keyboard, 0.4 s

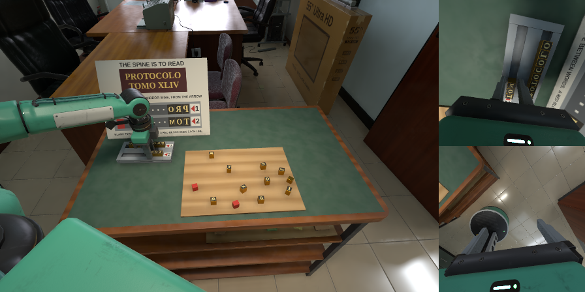R 523 278 61, 0 100 0, 91 0 -42, 110. L -253 564 535, -1 100 0, -1 0 100, 26. Base. Head 25 45. Camera 602, 0 71 71, 100 0 0

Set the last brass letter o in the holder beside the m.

L> d34 r21 s16 e8
